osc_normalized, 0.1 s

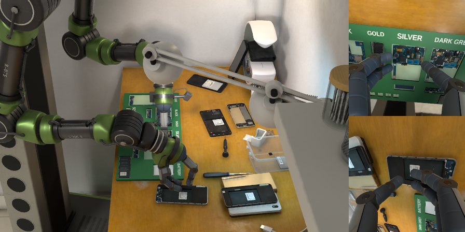R 435 -194 54, 34 7 -94, -92 -20 -34, 12, tips 0 -15 146, 12 14 146, -12 14 147. L 325 58 41, 0 2 -100, 23 -97 -2, 49, tips 0 34 146, 12 -33 147, -12 -32 147. Base. Camera 624 -1255 1054, -16 80 -58, 98 20 0

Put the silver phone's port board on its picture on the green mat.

[0.000, 0.000, 0.000, 0.000, 0.000, 0.000, 0.81, 0.000, 0.000, 0.000, 0.000, 0.000, 0.000, 0.000, 0.000, 0.000, 0.000, 0.000, 0.000, 0.000, 0.000, 0.000, 0.21, 0.000, 0.000, 0.000, 0.000, 0.000, 0.000, 0.000, 0.000, 0.000, 0.000, 0.000, 0.000]
